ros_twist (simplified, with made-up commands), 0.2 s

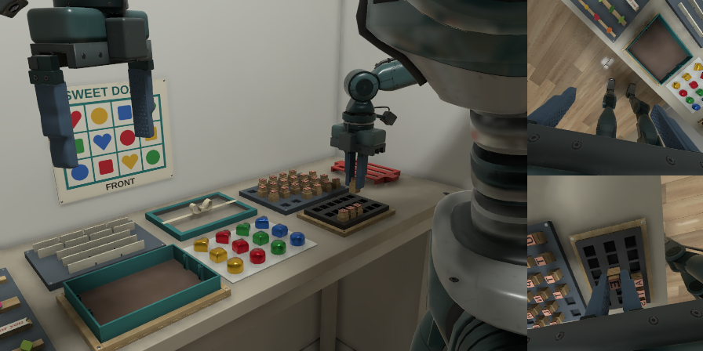R 216 -413 76, 0 0 -100, -87 49 0, 17. L 384 162 295, 0 0 -100, 0 -100 0, 110. Base. Camera 91 515 398, 32 -89 -32, -94 -34 -1

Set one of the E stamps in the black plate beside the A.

right_twist: {linear: {x: -0.083, y: 0.089, z: -0.013}, angular: {x: 0.00, y: 0.00, z: 0.00}}
right_gripper: {position: 0.000}
left_twist: {linear: {x: 0.000, y: 0.000, z: 0.000}, angular: {x: 0.00, y: 0.00, z: 0.00}}
left_gripper: {position: 0.110}
cmd_vel: {linear: {x: 0.000, y: 0.000}, angular: {z: 0.00}}
